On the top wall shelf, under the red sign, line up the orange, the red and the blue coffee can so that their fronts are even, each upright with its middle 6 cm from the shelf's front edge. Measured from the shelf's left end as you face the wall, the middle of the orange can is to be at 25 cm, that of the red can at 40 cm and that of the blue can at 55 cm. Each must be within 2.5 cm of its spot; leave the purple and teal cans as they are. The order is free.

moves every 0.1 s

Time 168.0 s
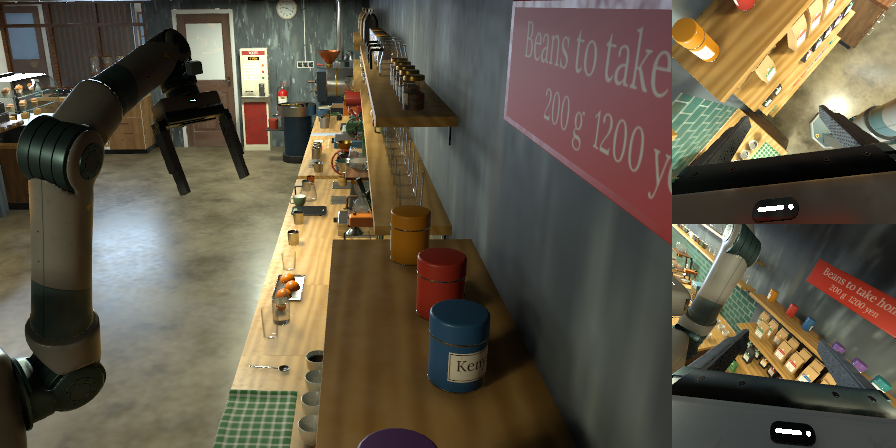C520 R367573393584517551554464424128e300629308 L442580536533590472432502427128e395551481

R499499502 L499500501
L505500501500498500500
L515500500500495499500
L529499499499490499500
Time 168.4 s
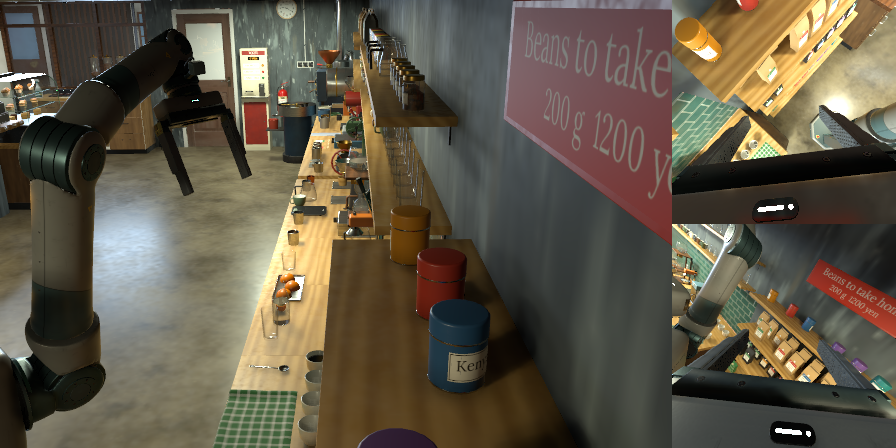C520 R367573393584517551554464424128e300628308 L444580536534590473434502425128e396551481

L542499498499486498500
R500500501 L554500497499482497500
L563500496499479497500
L567500496498477496500
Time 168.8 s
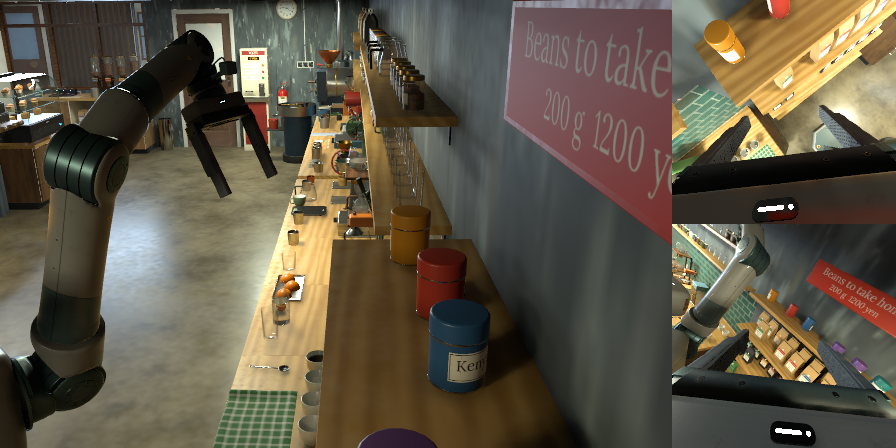C520 R367573393584517551554464424128e300629308 L461580535541589479450503413128e405554477

L569500496498476496500
L569500496498476496500
L569501496498476496500
L569501496499476496500
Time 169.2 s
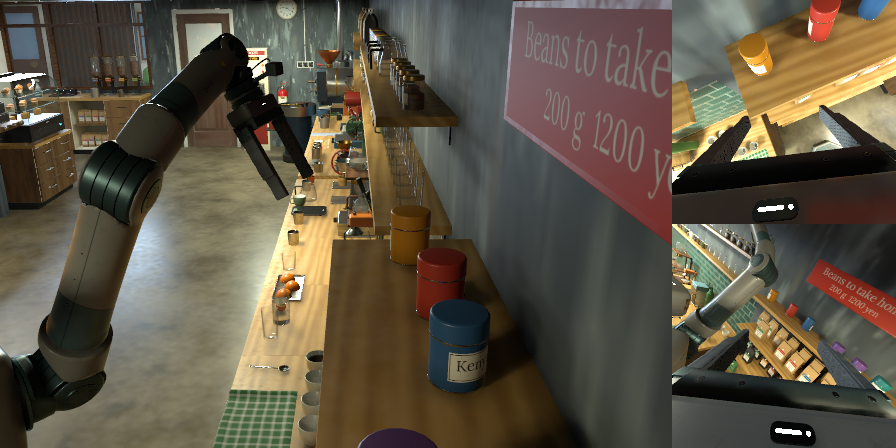C520 R367573393584517551554464424128e300629308 L483580534548587489474502403128e419560473

L569502497499476496500
L569503497499476496500
L569504497498477495500
L564505498498478495500
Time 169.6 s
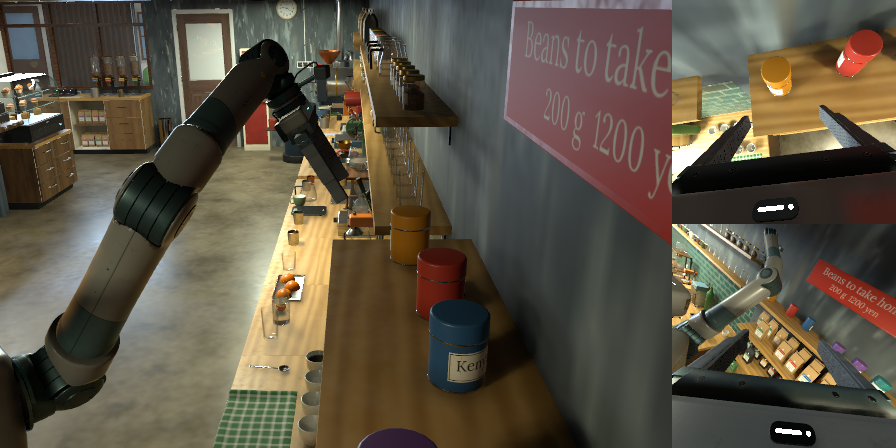C520 R367574393584517551554464424128e300628308 L506581532552585502500502400128e432568471

L557506498499480496500
L544507499499484496500
L532508500499488497500
L519506501499492498500
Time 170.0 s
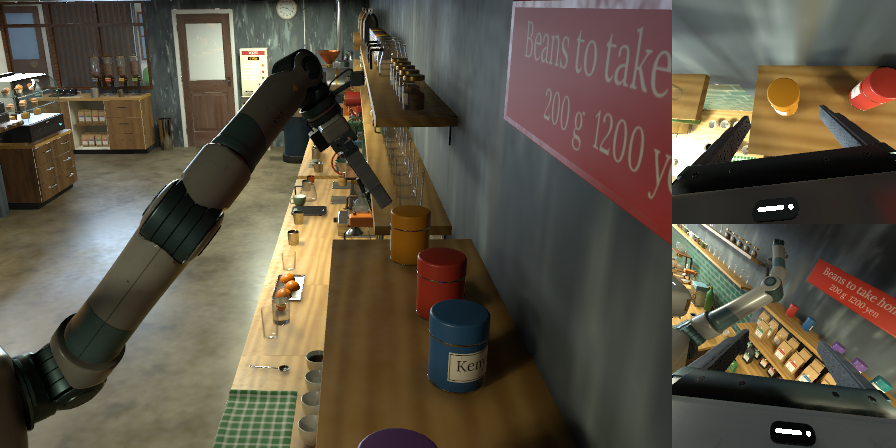C520 R368573393584517551554464424128e300628308 L520584532554584510518500402128e440574470

L509503501
L503500501500498499500
hold
hold
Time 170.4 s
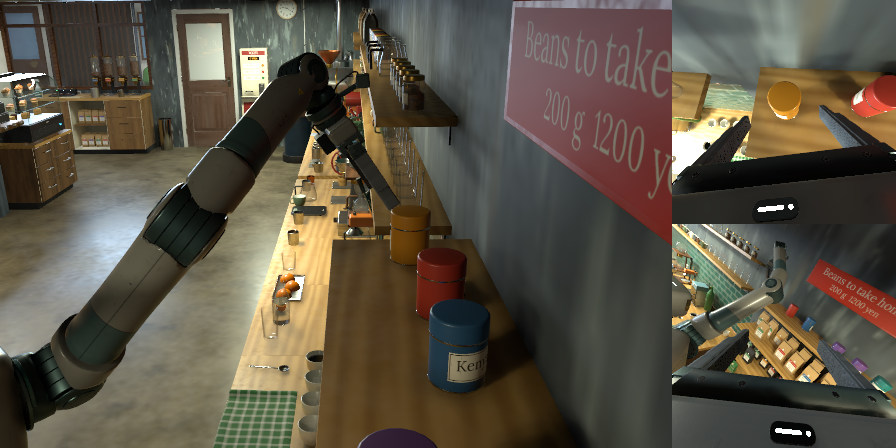C520 R367573393584517551554464424128e300628308 L522585532554583511521500402128e442576470

hold
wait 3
L496499502
hold
hold
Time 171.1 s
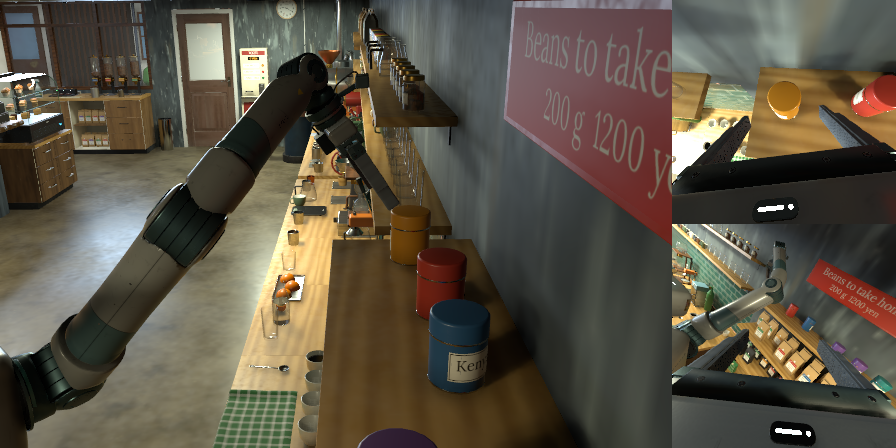C520 R367573393584517552554464424128e300628308 L522585532554583511520500402128e442575469

hold
hold
hold
L504507502
L510516503
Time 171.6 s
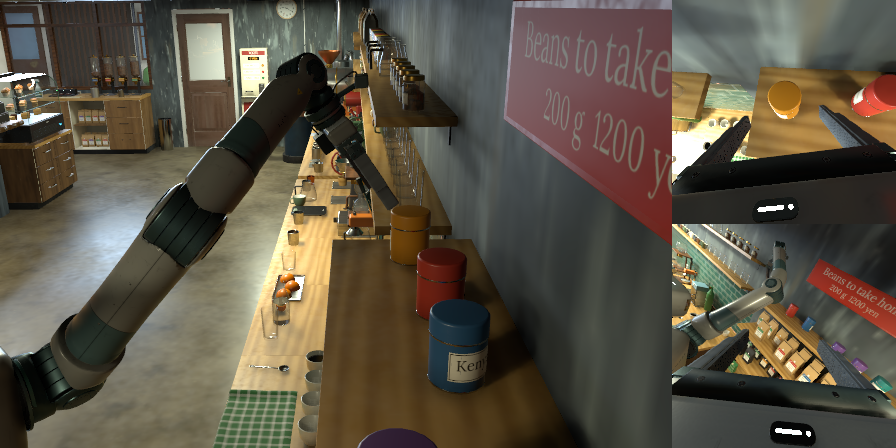C520 R367573393584517552554464424128e300628308 L522585532554583511520500402128e442576469

L518529505
L524539506
L530547507
L532550508
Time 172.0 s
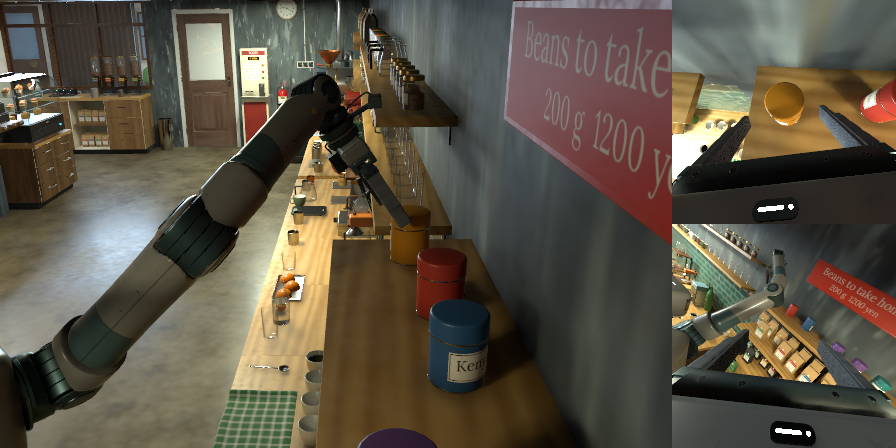C520 R367573393584517551554464424128e300628308 L529596534554583511520500402128e447581468

L529546507
L524540507
L517529505
L511520503
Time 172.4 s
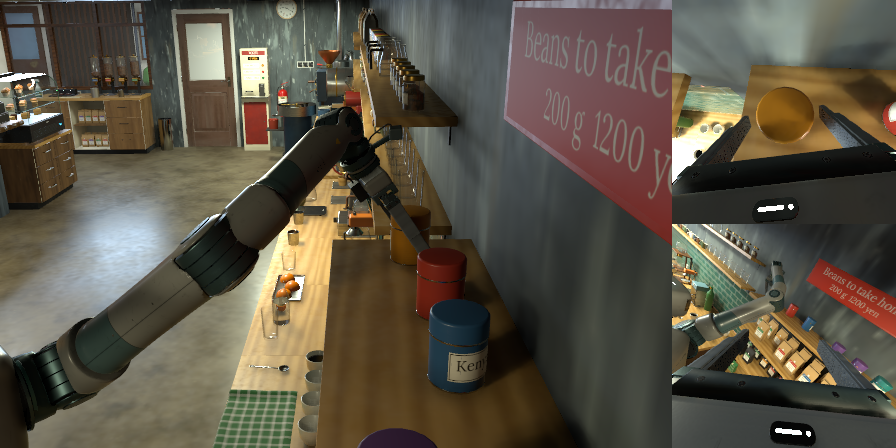C520 R368574393584517552554464424128e300628308 L538610536554584511520500402128e454588467

L506511502
L502505501
hold
hold
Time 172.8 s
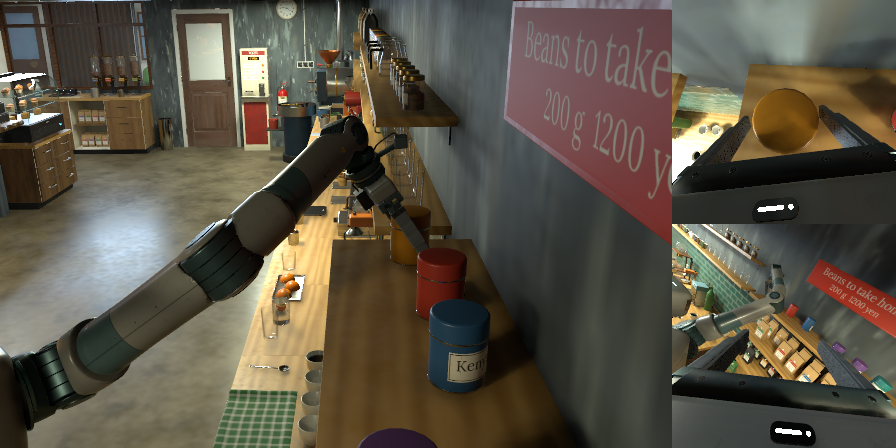C520 R367573393584517551554464424128e300628308 L540613536554583511520500402128e455589467

hold
L498499501500500500460
L498499501500500500460
L498499501500500500460
L498498500500500500460
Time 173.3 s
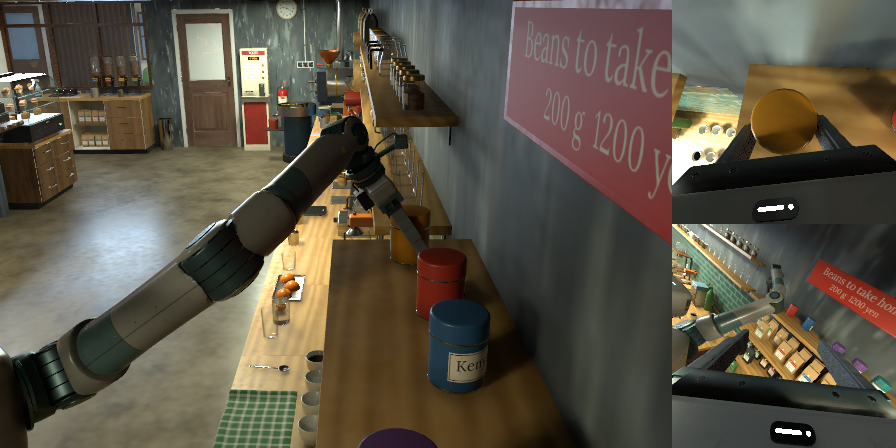C520 R367573393584517551554464424128e300628308 L540613536554583511520500402080e455589468

L498499501500500500460
L498498500500500500490
L497496498500500500490
L494490495500500500490
L489485487500501500500
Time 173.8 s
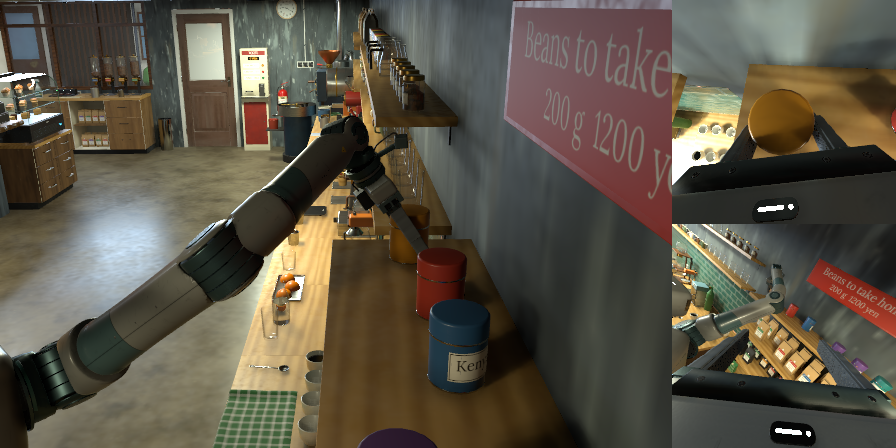C520 R368573393584517552554464424128e300628308 L540612536554584511521500402076e455589467

L481482478500503500500
L473482466500505500500
L466484456500507500500
L462489449500508500500
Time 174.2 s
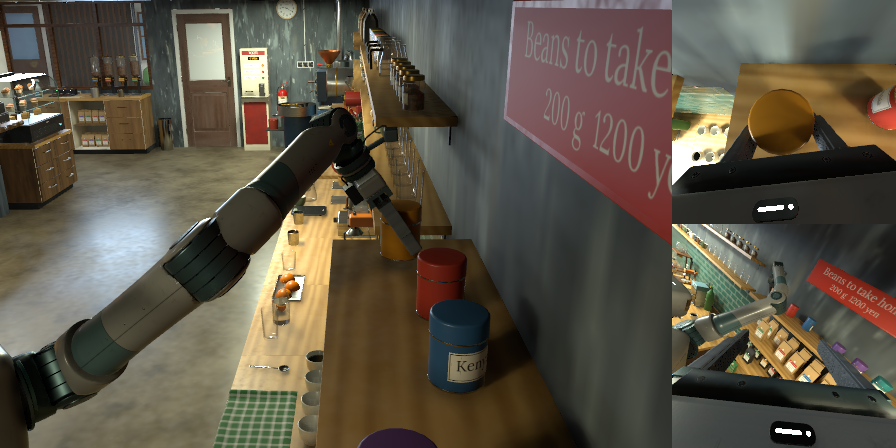C520 R368573393584517551554464424128e300628308 L533607527555583509516500401076e449586460

L460495446500509500500
L461501446500509500500
L462506449500508501500
L466510456500507501500
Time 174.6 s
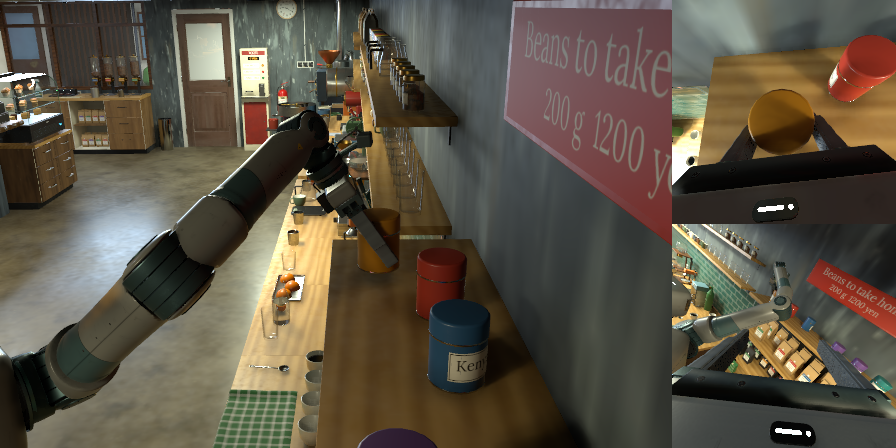C520 R367574393584517552554464424128e300628308 L522607510556583504507501400076e440586444

L472513465
L480514475
L487513485
L493509493
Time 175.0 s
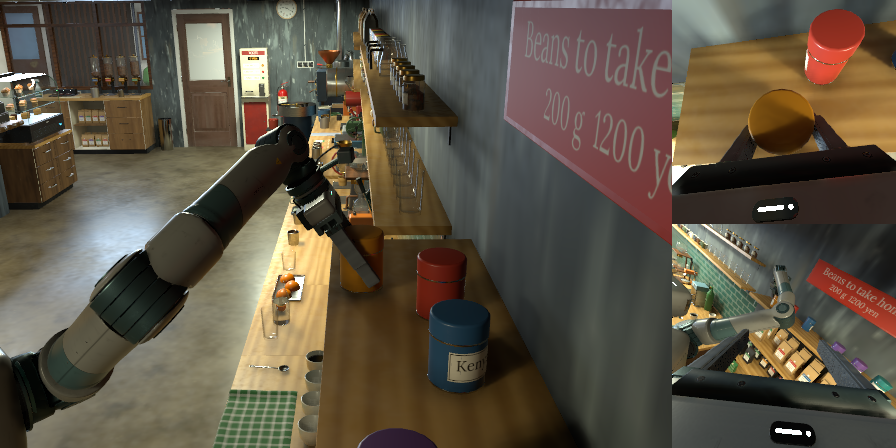C520 R367573393584517552554464424128e300628308 L515611500556583502503501400076e434588434

hold
hold
L499500501
hold
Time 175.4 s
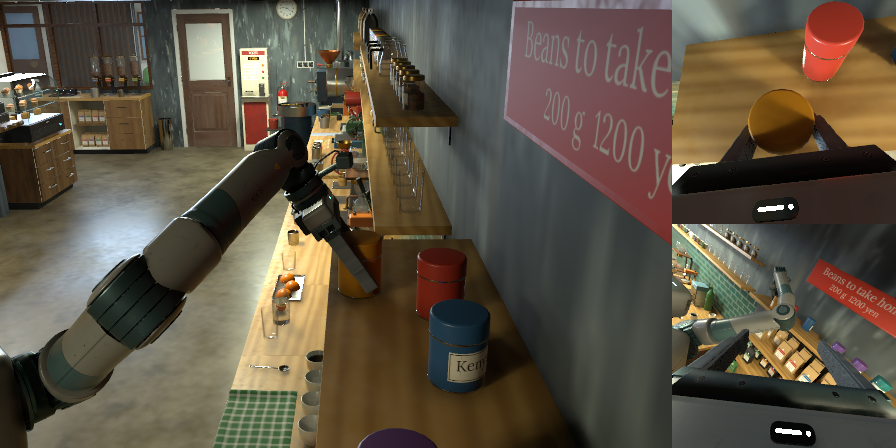C520 R367573393584517552554464424128e300628308 L514613499555583502503501400076e433589433

hold
hold
L499499501500500500540
L499499502500500500540
L499499502500500500540
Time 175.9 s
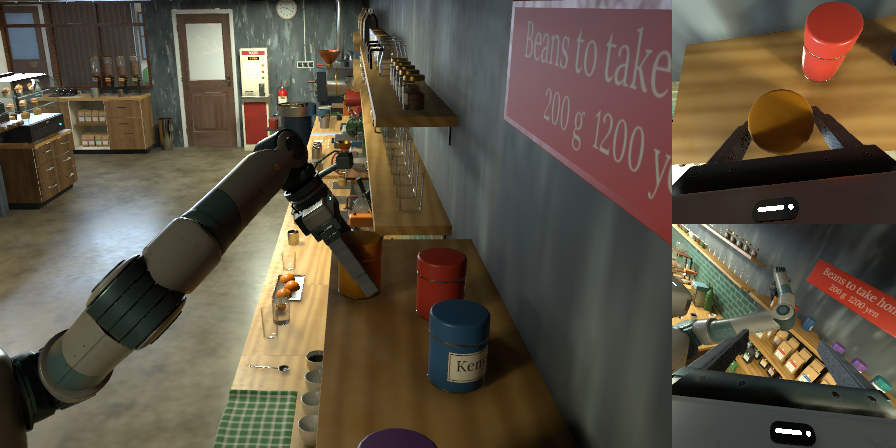C520 R367573393584517551554464424128e300628308 L514613499555583502503501400115e433589433

L499499502499500500513
hold
hold
hold
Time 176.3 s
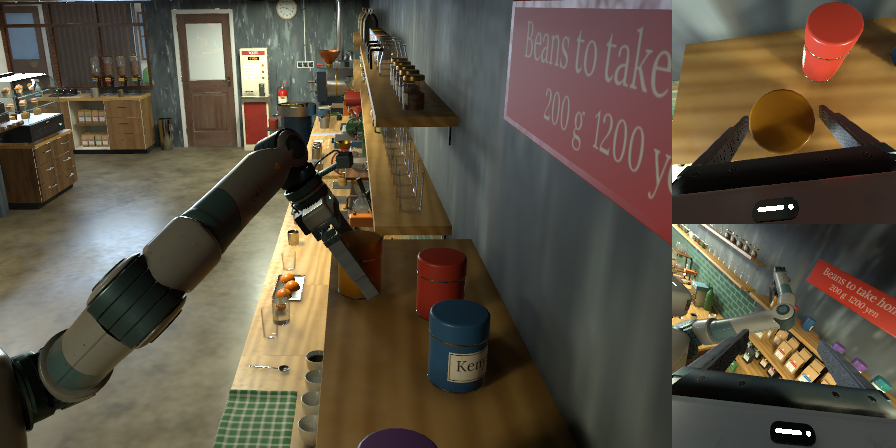C520 R367573393584517552554464424128e300628308 L514613499555583502503500400128e433589434

hold
L495495501
L490486501
L484473500500501500500
L478459498
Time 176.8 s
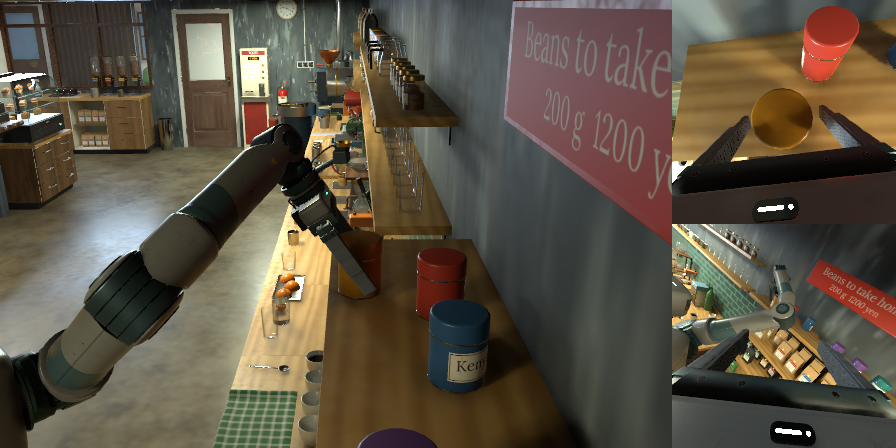C520 R367574393584517552554464424128e300628308 L512610498555583502503500400128e432587434

L479448492500503500500
L484441482500507500500
L497443468500511499500
L511453454500515499500
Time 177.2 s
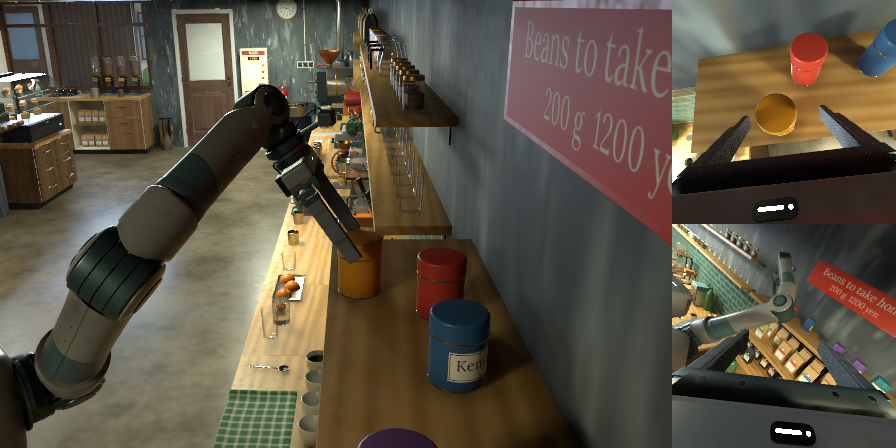C520 R367573393584517552554464424128e300628308 L507593494555583498497500400128e426580438

L523467443499517499500
L529481435499519499500
L531491431499520499500
L529497429499521499500
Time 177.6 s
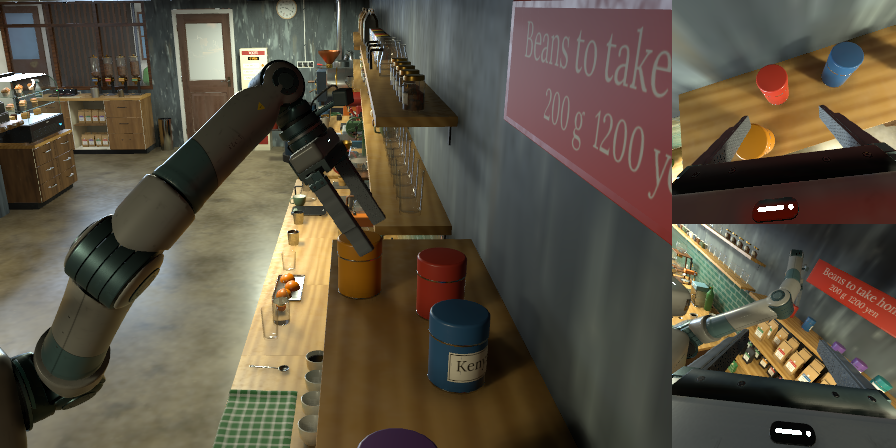C520 R367574393584517551554464424128e300628308 L516584474554583488478500402128e426578440

L527501428499520499500
L525505428499519499500
L522508431498517499500
L520511438498514499500
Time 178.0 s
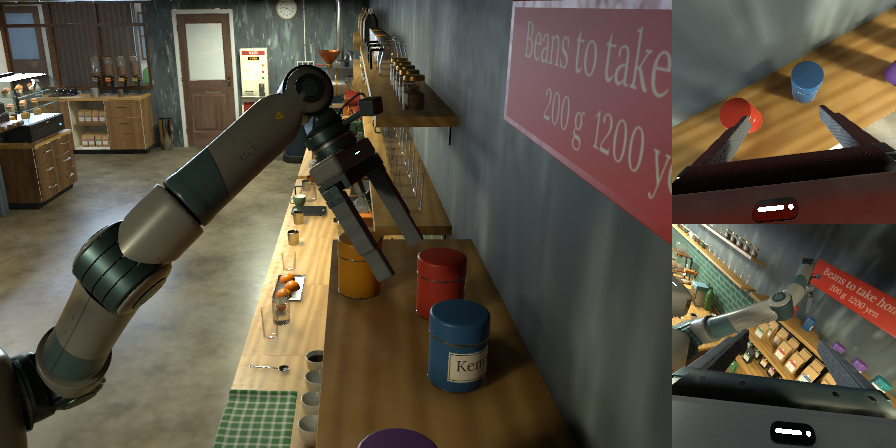C520 R367573393584517552554464424128e300628308 L523585454551583478460500408128e428580440

L516512450499511499500
L513511464499508499500
L508509477
hold
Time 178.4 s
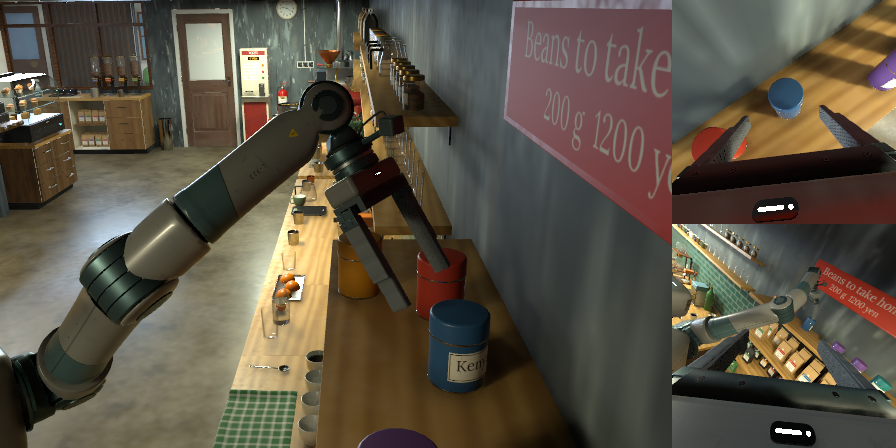C520 R367574393584517551554464424128e299628308 L529589438548583471449500414128e430583438

hold
hold
hold
hold
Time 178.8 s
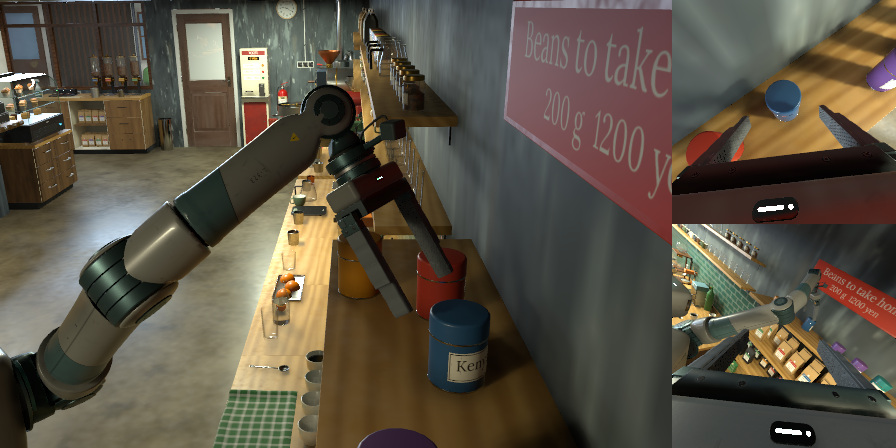C520 R367573393584517551554464424128e299628308 L530590436548582471449500414128e430583437

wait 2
L500499502
L500499503
L500499503
hold
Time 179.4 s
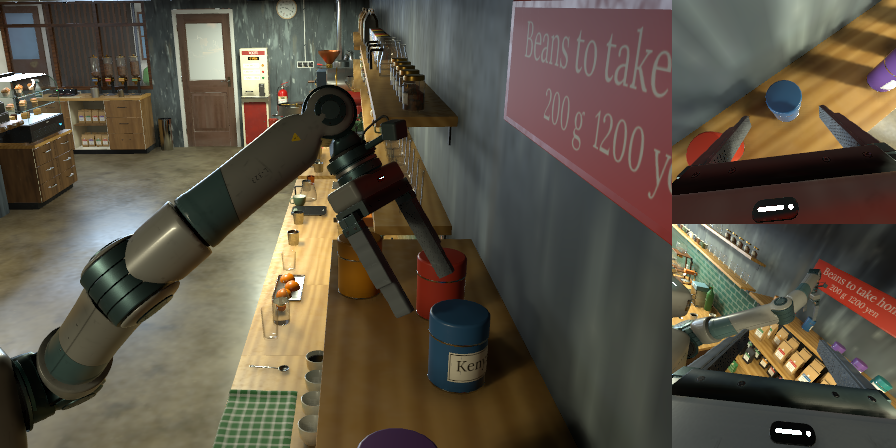C520 R367573393584517552554464424128e300628308 L530590436548582471449500414128e431583438

hold
hold
L503507499
L508515496
L515525492
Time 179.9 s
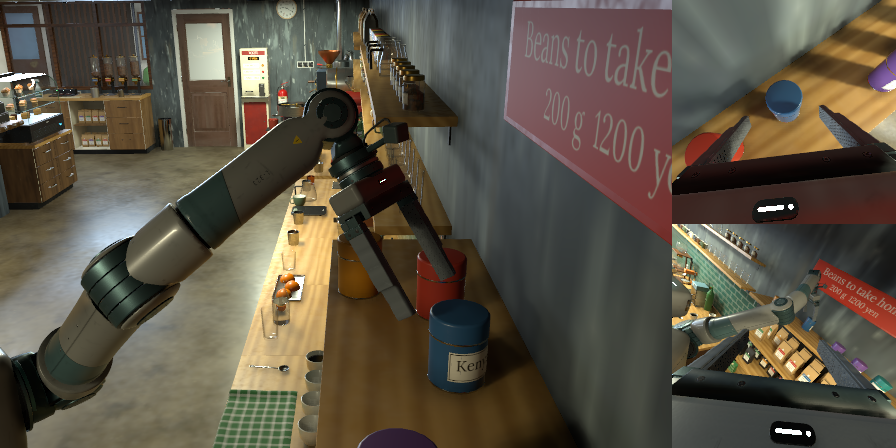C520 R367573393584517552554464424128e300628308 L531591436548582470449500414128e431584437

L520533490
L524540487
L525542486
L523540487
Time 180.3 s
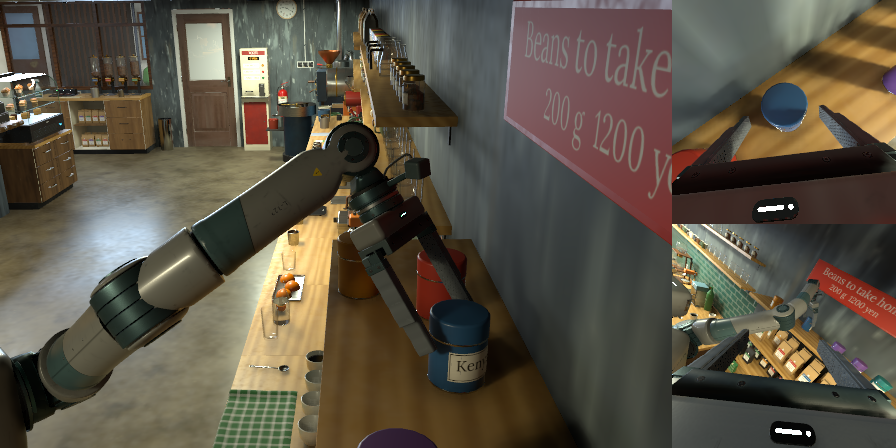C520 R367574393584517551554464424128e300628308 L538603432548582470449499414128e435591433

L520534490
L514525493500500499500
L509518495
hold
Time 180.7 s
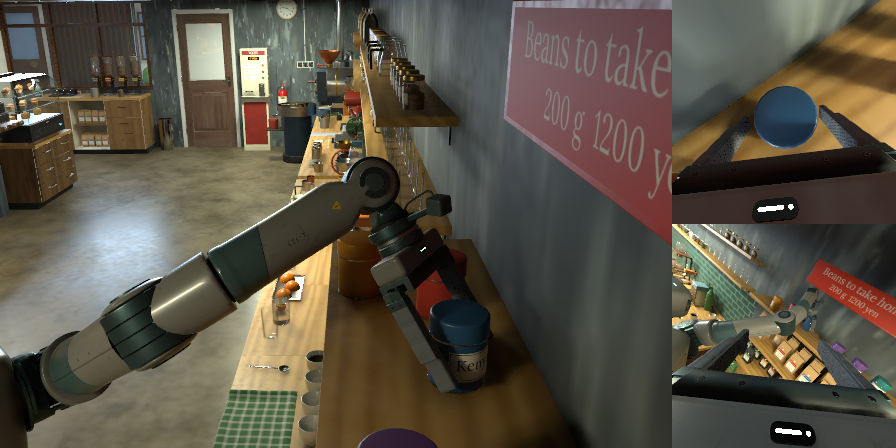C520 R367574393584517552554464424128e299628308 L544612429549582471449500414128e438596430

L502504499
L500501501
hold
hold
hold
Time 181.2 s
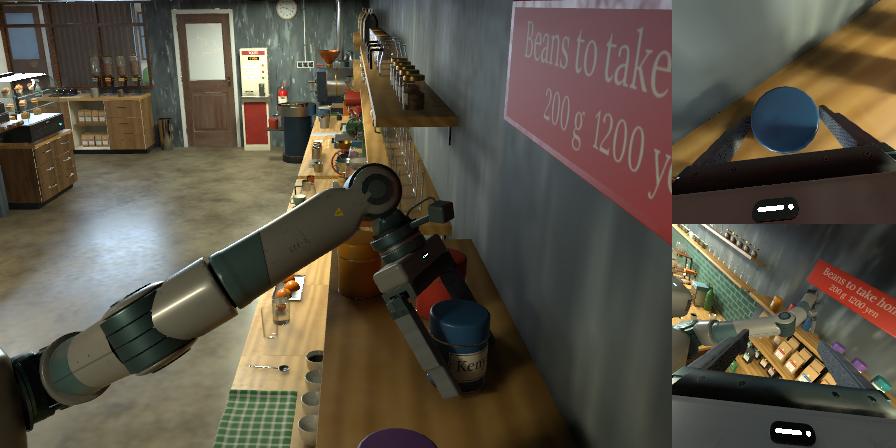C520 R367573393584517552554464424128e299628308 L544614428549582471449500414128e438597430

L499499502500500500460
L499499501500500500460
L499499501500500500460
L499499502500500500460
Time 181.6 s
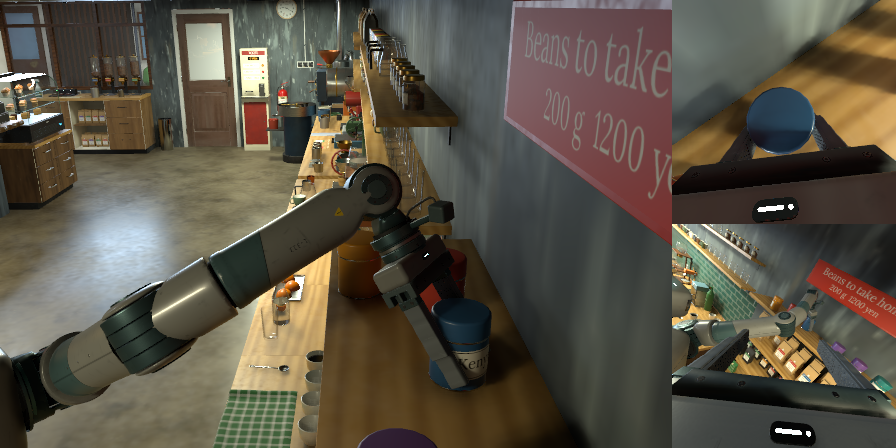C520 R367573393584517552554464424128e299628308 L544614428549582471449500414076e438597430

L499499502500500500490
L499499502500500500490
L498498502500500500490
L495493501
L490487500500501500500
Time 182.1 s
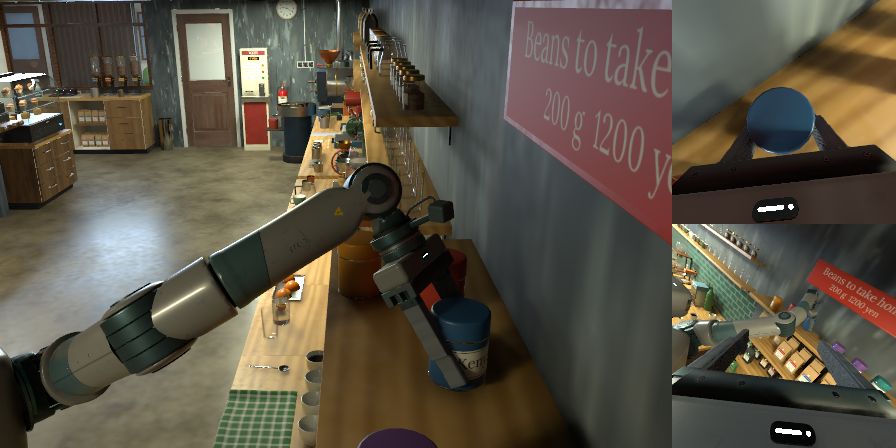C520 R367574393584517552554464424128e299628308 L544613428549582471449500414076e438597430

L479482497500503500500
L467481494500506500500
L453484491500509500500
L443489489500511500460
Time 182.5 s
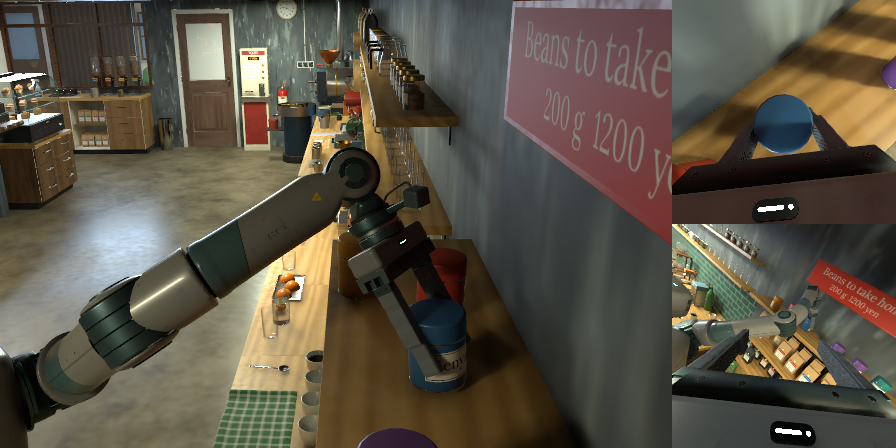C520 R367573393584517552554464424128e299628308 L534608426547582468443500418078e432594428

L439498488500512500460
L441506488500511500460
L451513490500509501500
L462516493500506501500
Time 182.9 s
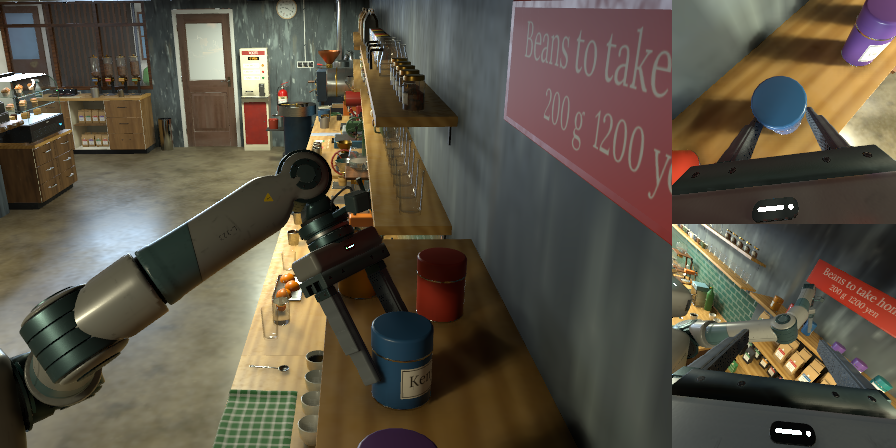C520 R367573393584517552554464424128e300628308 L517609422544581462434501425081e419593419

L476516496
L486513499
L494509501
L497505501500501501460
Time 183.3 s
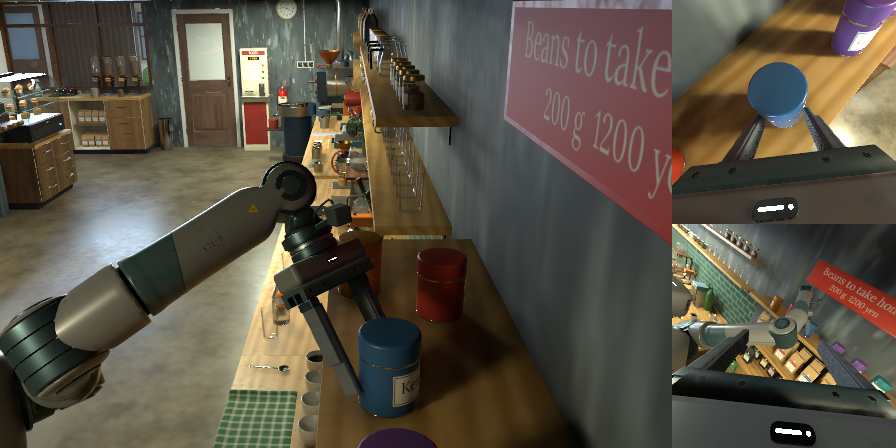C520 R367573393584517552554464424128e300628308 L512613421543581461433500426072e414594415

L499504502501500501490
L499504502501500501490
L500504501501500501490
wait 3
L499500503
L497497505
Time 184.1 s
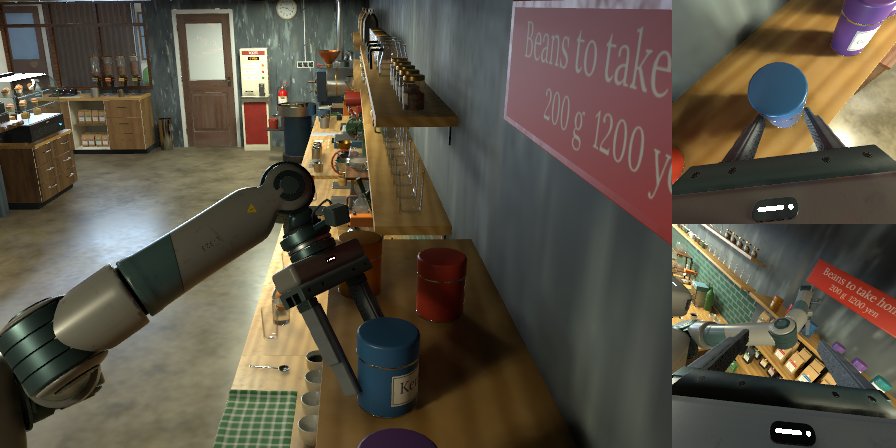C520 R367574393584517552554464424128e300628308 L512613421543581461433500426072e413594415

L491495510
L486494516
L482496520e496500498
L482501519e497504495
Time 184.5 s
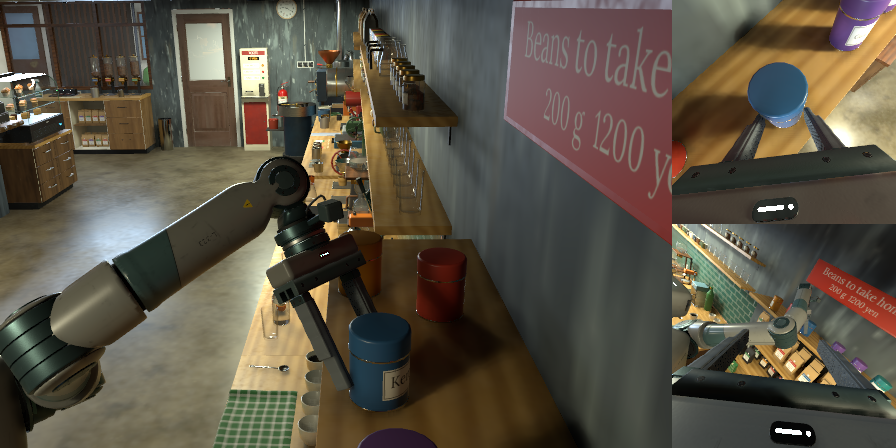C520 R367574393584517552554464424128e299628308 L508612424542582462433500426072e412593415

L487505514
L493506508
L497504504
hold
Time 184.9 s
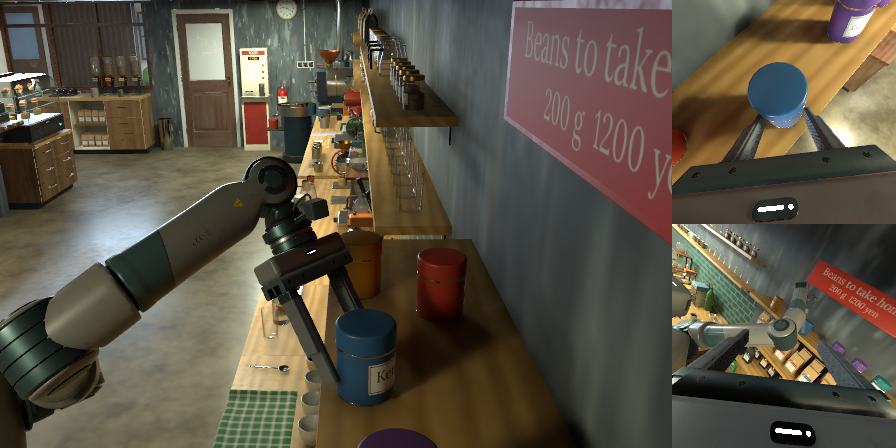C520 R367573393584517552554464424128e300628308 L505613427543582461433500426072e411594414

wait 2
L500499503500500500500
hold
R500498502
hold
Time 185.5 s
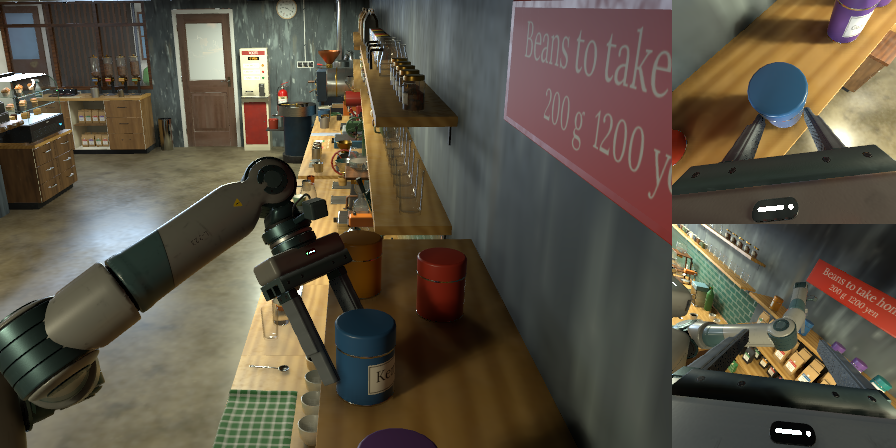C520 R367573393584517551554464424128e299628308 L505613427543582461433500426072e411594414

L500500502500500500540
L500501502500500500540
L499503502500500501540
L499503502500500501516
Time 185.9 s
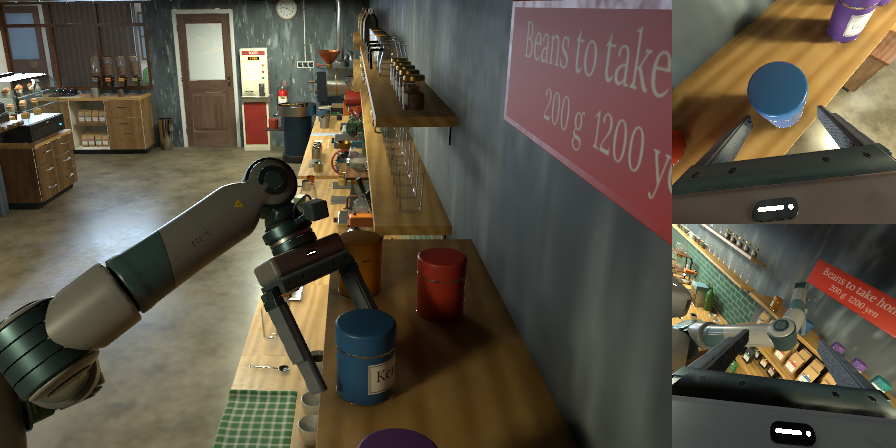C520 R367573393584517552554464424128e300628308 L505613427543582461433500426128e411594414

hold
hold
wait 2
L500499503
L497493506
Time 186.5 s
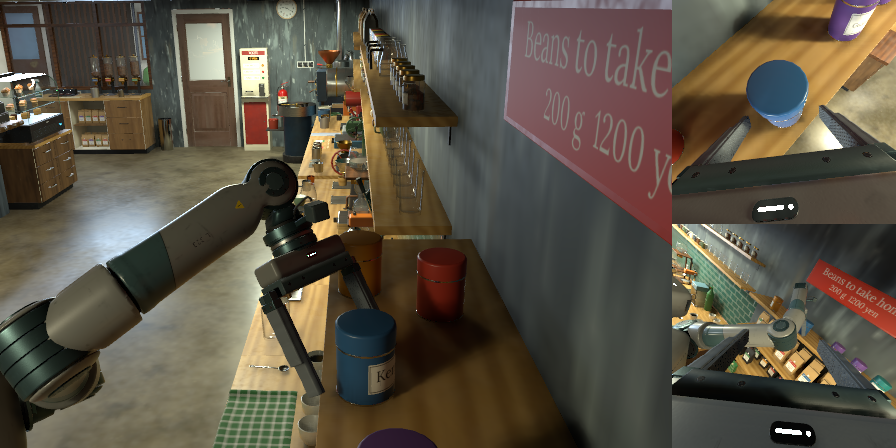C520 R367573393584517552554464424128e300628308 L505614427542582461433500426128e411595414

L494484511
L493473521
L494465532500499500500
L501462545500496501500e507468532
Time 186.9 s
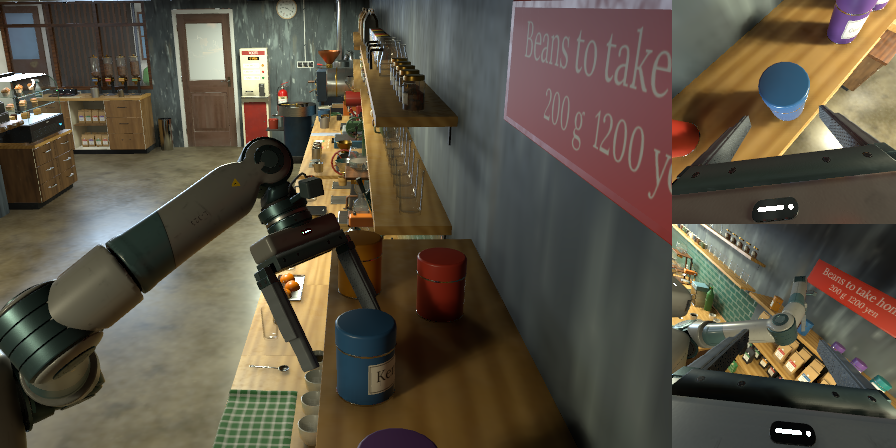C520 R367573392584517552554464424128e300628308 L503606433542582462433500426128e412590417

L510463554500493501500e512466538
L520467560500490501500e519470541
L527472563501488501500e524474543
L533476564501487501500e525476546
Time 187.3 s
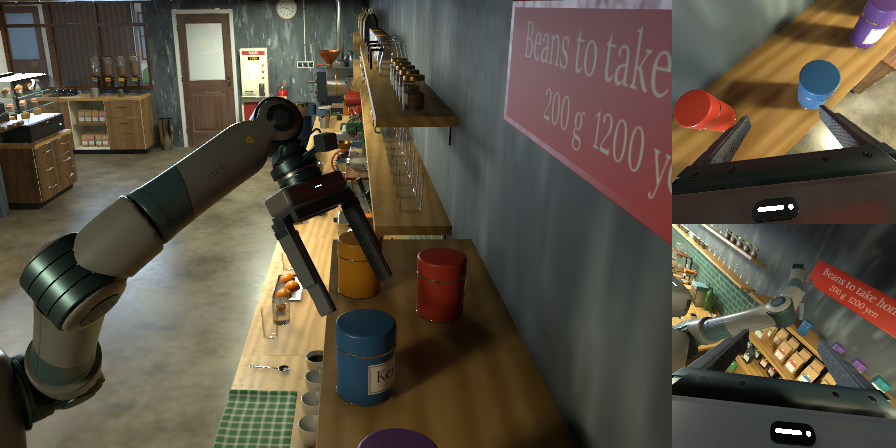C520 R367573393584517551554464424128e299628308 L509595451545583467441499419128e416580430

L537480563501486501500e528481546
R500500502 L538483563500486500500
L539486563500487500500
L538490558500489500500
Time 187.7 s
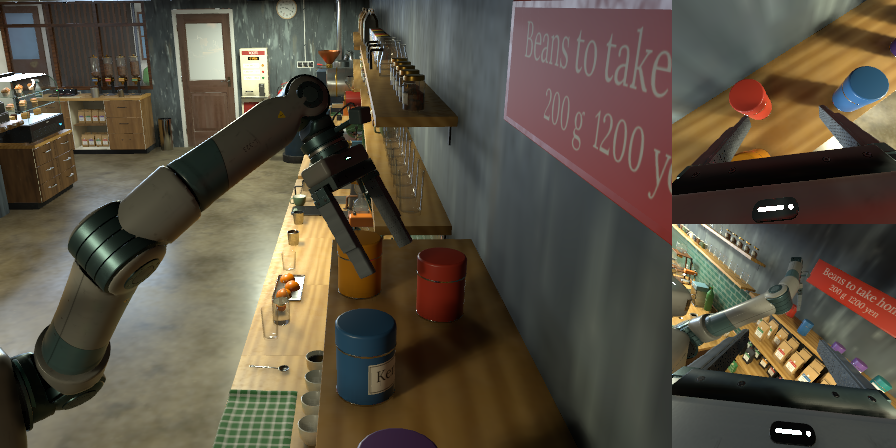C520 R367573393584517552554464424128e300628308 L521590470548584474453499411128e425574445

L535494550500491500500
L529500537500493500500
L523504525
L514505513500497499500
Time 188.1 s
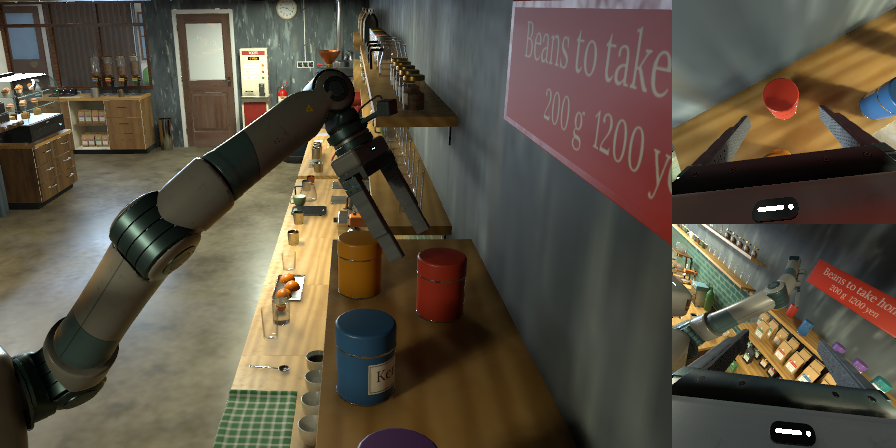C520 R368573393584517551554464424128e300628308 L530590482549584478460499408128e434575456

hold
hold
hold
hold
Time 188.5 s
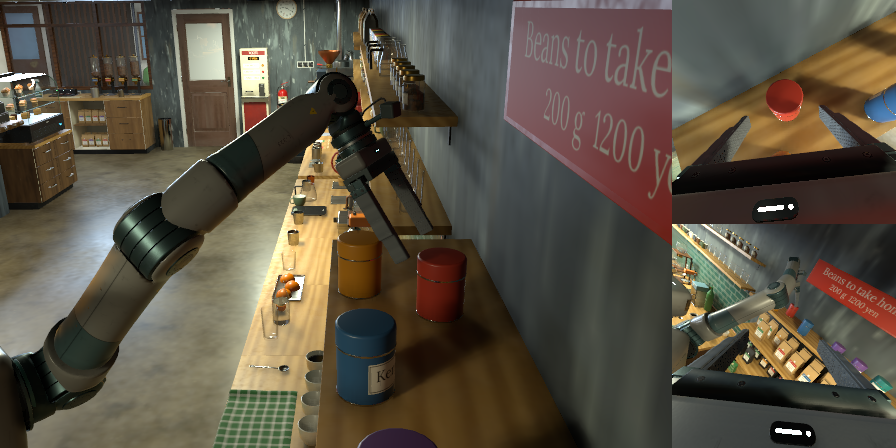C520 R367573393584517552554464424128e300628308 L531591482550584478461499408128e436575457

hold
L503506500
L508514497
L515524494
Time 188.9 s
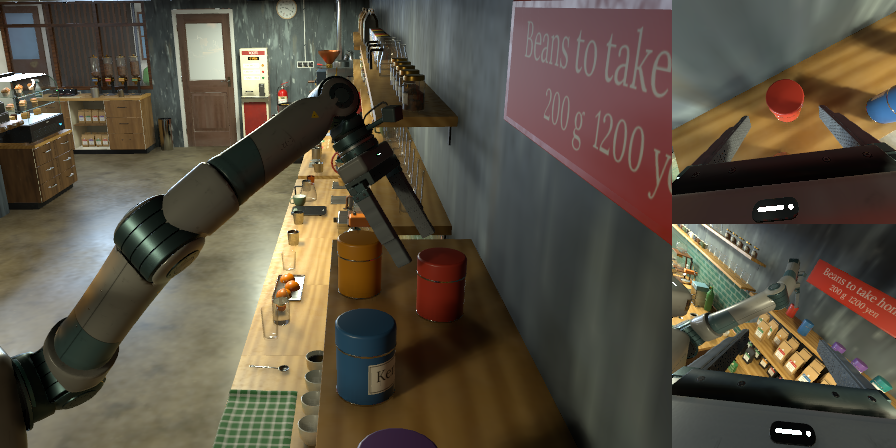C520 R367573393584517552554464424128e300628308 L533593482550584478461499408128e436576456

L520532491
L524538489
L525541489500500499500
L523538490
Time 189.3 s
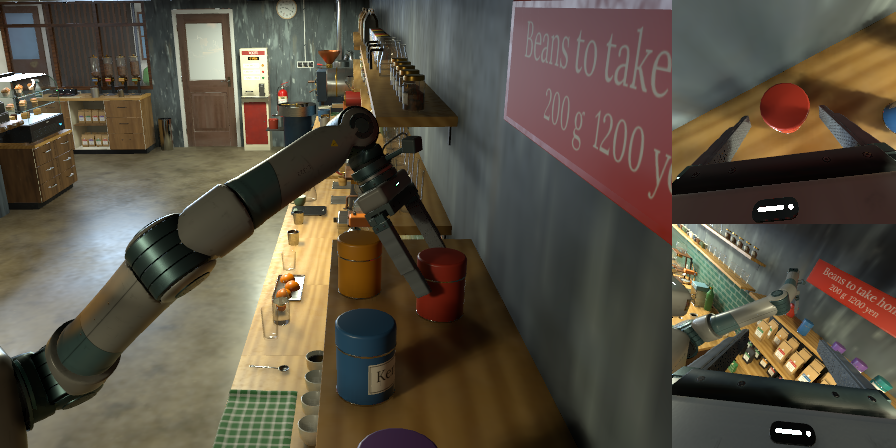C520 R367573393584517551554464424128e300628308 L541605478550584478461499408128e440581452

L519532492
L514524494
L509517496
hold
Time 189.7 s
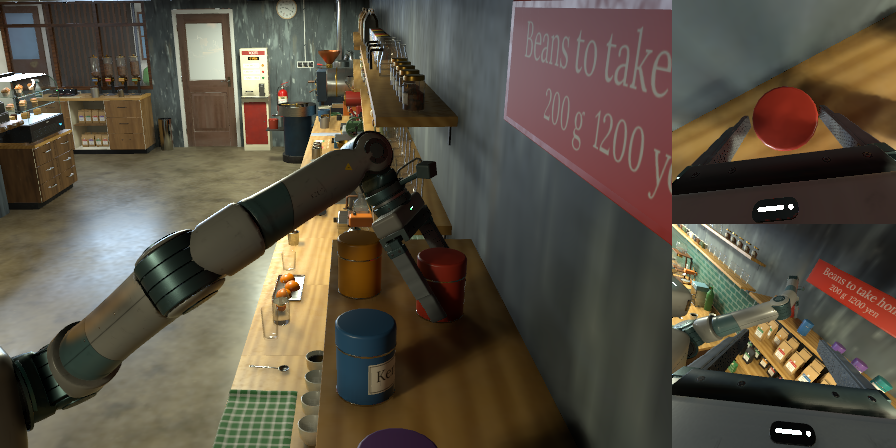C520 R367573393584517552554464424128e300628308 L546613476551583478461500408128e444586449

L501504500
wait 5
L498499500
hold
hold
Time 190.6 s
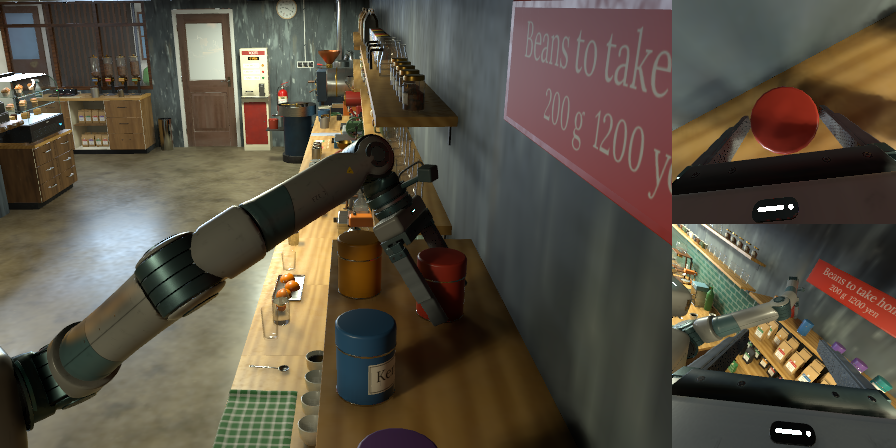C520 R367573393584517551554464424128e299628308 L546614476551583478461500408128e444587449

L498499500500500500460
L498499501500500500460
L498499501500500500460
L499499501500500500460
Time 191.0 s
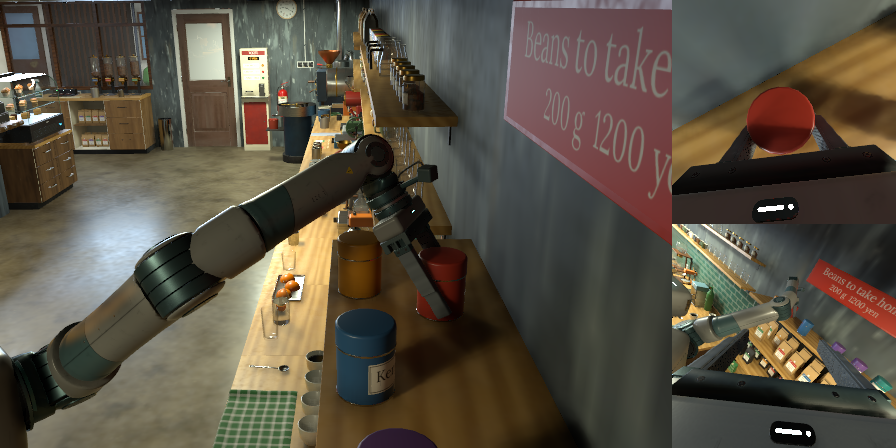C520 R367573393584517552554464424128e300628308 L546614476551583478461500408077e444587449

L499499501500500500460
L499499501500500500490
L496495500500500500490
L492490498500499500490
L483484494500498500500
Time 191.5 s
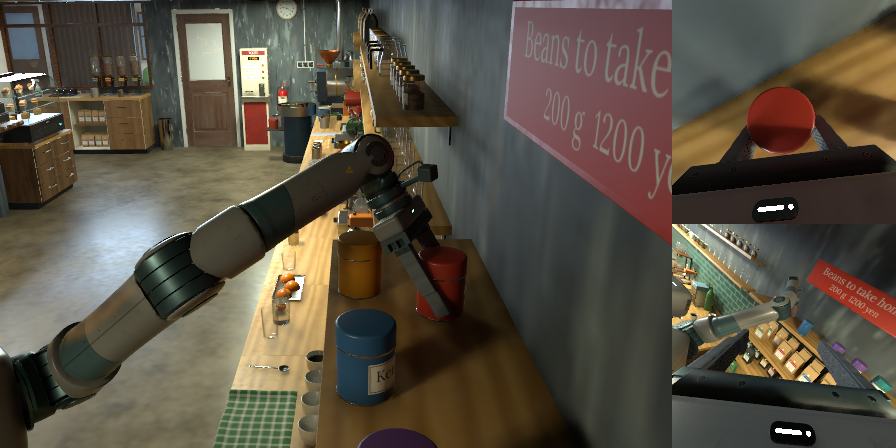C520 R368573393584517552554464424128e300628308 L545613475551583478461500408077e444587448

L472481489500496500500
L459482483500493500500
L448485476500490500500
L441492473500488500500
